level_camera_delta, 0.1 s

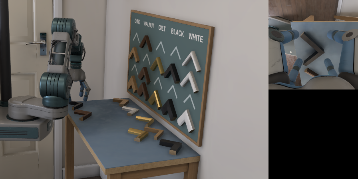R -287 592 1928, 0 100 0, 92 0 -39, 99, tips 0 -59 157, 59 0 158, 0 59 158, -58 0 157. Base. Camera 641, 1 27 96, 100 -5 0

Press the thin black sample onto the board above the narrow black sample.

R500507501500500500499t500499500i500500500r500500500 B500500500
